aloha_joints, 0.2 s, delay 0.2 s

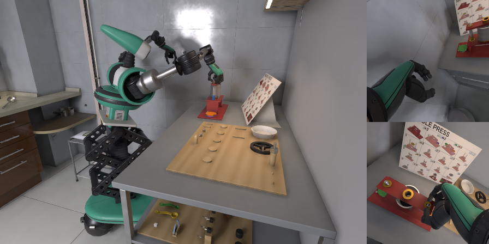R joints 136 38 -105 88 -88 87 -83, 605 -149 217, -3 33 -94, 70 -66 -26, 10, tips 17 29 107, 18 62 108, 7 45 64, -10 42 57, -21 42 52. L joints 150 67 -92 115 94 -92 48, 468 240 329, 6 0 -100, -100 0 -6, 28, tips 16 -25 124, 24 -68 126, 6 -68 125, -10 -40 66, -22 -39 59. Torso joints 160. Base. Camera -197 -1273 447, 43 84 -35, 89 -45 0
[2.622, 1.163, -1.610, 1.999, 1.632, -1.610, 0.835, 0.30, 0.016, -0.025, 0.124, 0.024, -0.068, 0.126, 0.006, -0.068, 0.125, -0.010, -0.040, 0.066, -0.022, -0.039, 0.059, 2.372, 0.667, -1.827, 1.541, -1.537, 1.512, -1.456, 0.10, 0.017, 0.029, 0.107, 0.018, 0.062, 0.108, 0.007, 0.045, 0.064, -0.010, 0.042, 0.057, -0.021, 0.042, 0.052, 0.160, 0.000, 0.000, 0.000]

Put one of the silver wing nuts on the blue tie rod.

[2.622, 1.163, -1.610, 1.999, 1.632, -1.610, 0.835, 0.30, 0.016, -0.025, 0.124, 0.024, -0.069, 0.126, 0.006, -0.068, 0.125, -0.010, -0.040, 0.066, -0.022, -0.039, 0.060, 2.372, 0.667, -1.827, 1.541, -1.537, 1.512, -1.456, 0.18, 0.016, 0.024, 0.107, 0.017, 0.069, 0.108, 0.007, 0.045, 0.072, -0.010, 0.040, 0.063, -0.021, 0.040, 0.056, 0.160, 0.000, 0.000, 0.000]
